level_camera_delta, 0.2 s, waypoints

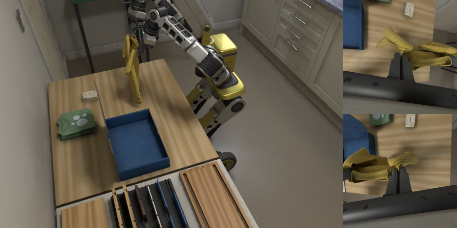R -210 738 1265, -30 88 -37, -48 19 86, 3. L -160 738 1124, -46 88 10, -17 -19 97, 3. Base. Camera 1052, -2 71 70, 100 2 0

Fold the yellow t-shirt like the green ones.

R442501510501492510497 L442502499493508508498 B500500500
